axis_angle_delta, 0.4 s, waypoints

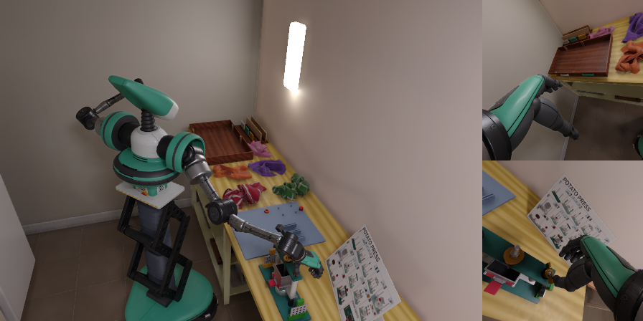R -84 -831 1045, 0 1 -100, 75 -66 -1, 43, tips 13 18 124, 21 76 125, 4 76 126, -13 76 121, -28 78 110. L 394 313 1250, 0 0 -100, -100 0 0, 96, tips 15 12 123, 21 -106 124, 4 -106 125, -13 -107 122, -28 -104 102. Base. Camera -959 -1010 2044, 75 41 -52, 50 -86 4

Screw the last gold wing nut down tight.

right position: 0.1 1.5 0.0; rotation: 0.23 -0.96 -0.18 0.1; gripper: 4.7; thumb: 0.3 -0.3 0.1; index: 0.0 0.0 0.0; middle: 0.0 0.0 0.0; little: 0.0 -0.1 0.0
left position: 0.0 0.0 0.0
base: 0.0 0.0 0.0
